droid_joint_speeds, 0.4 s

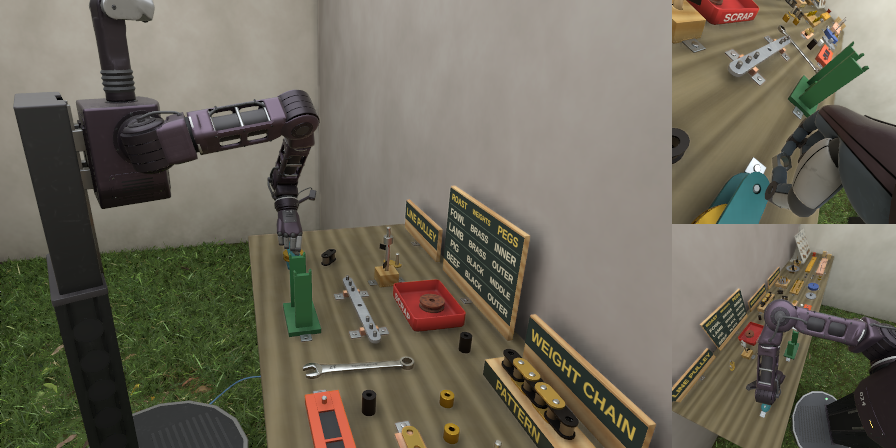R joints 103 14 -142 105 -80 77 9, 396 -150 56, 0 0 -100, -33 -94 0, 6, tips 14 26 90, 15 51 91, 5 38 53, -9 35 47, -18 35 43. Torso joints 725. Base. Camera -107 -1163 593, 49 79 -37, 85 -53 0

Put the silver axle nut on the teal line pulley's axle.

[-0.04, -0.29, 0.08, -0.09, -0.17, 0.05, -0.24, 1.00, 0.000, 0.000, 0.000, 0.000, 0.000, 0.000, 0.000, 0.000, 0.000, 0.000, 0.000, 0.000, 0.000, 0.000, 0.000, 0.000, 0.000, 0.000, 0.000]
